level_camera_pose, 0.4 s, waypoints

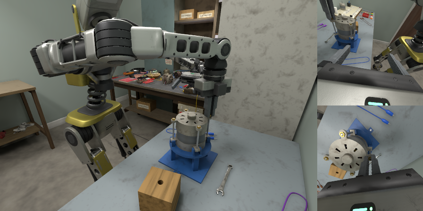R 173 236 486, 0 100 0, 93 0 36, 9. L 123 228 757, -56 35 -75, -80 0 60, 110. Base. Camera 426, -1 39 92, 100 2 0
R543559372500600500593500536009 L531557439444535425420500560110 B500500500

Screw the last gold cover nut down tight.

R543559371500600501584500446000
